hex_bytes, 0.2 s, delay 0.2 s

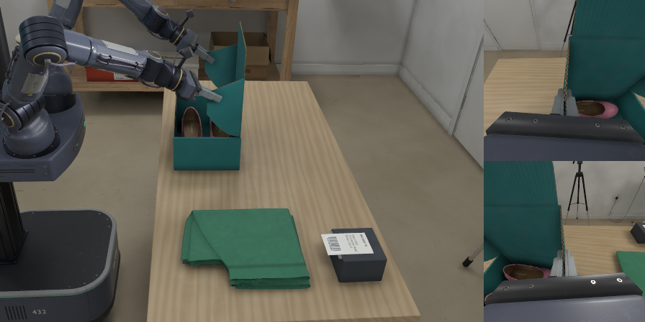R -42 662 1374, 85 48 23, 26 0 -97, 3. L -73 667 1680, 83 56 -5, -7 1 -100, 3. Base. Camera 926, 3 54 84, 100 -5 0

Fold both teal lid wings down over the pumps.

7297CB7B8788854861FF671E8307D687A87679DFF8800800800
